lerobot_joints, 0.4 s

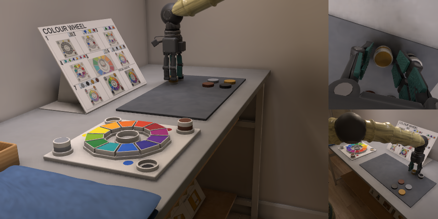R joints 117 46 34 67 -56 -67 -4, 873 -570 46, 0 0 -100, 15 -99 0, 51. Torso joints 552. Camera 143 639 343, 52 -80 -30, -85 -53 -3
{"j1.pos": 117.1, "j2.pos": 45.5, "j3.pos": 33.8, "j4.pos": 66.9, "j5.pos": -56.0, "j6.pos": -67.0, "j7.pos": -3.6, "grip.pos": 45, "t1.pos": 552.5}

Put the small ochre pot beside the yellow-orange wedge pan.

{"j1.pos": 117.2, "j2.pos": 45.5, "j3.pos": 33.8, "j4.pos": 67.0, "j5.pos": -56.0, "j6.pos": -67.0, "j7.pos": -3.6, "grip.pos": 28, "t1.pos": 552.5}
